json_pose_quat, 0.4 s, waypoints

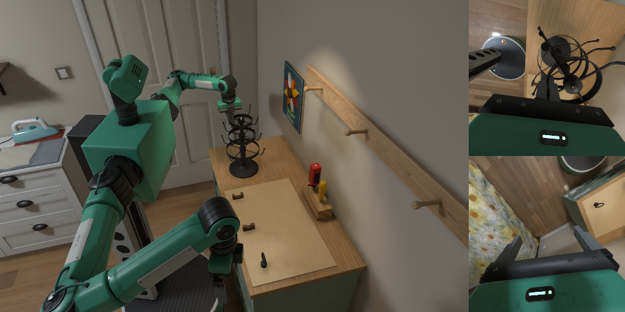R 477 -483 474, 0 -1 -100, 0 100 -1, 110. L 330 456 328, 1 1 -100, 93 37 1, 3. Base. Camera 603 -915 1195, -15 77 -62, 99 15 -6
{"right": {"position": [0.477, -0.483, 0.474], "rotation": [0.000, -0.001, 1.000, -0.004], "gripper": 0.110}, "left": {"position": [0.330, 0.456, 0.328], "rotation": [0.002, 0.562, 0.827, 0.005], "gripper": 0.003}, "base": [0.000, 0.000, 0.000]}

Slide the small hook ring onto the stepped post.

{"right": {"rotation": [0.000, -0.001, 1.000, -0.003]}, "left": {"position": [0.330, 0.456, 0.327], "rotation": [0.002, 0.562, 0.827, 0.006], "gripper": 0.016}}
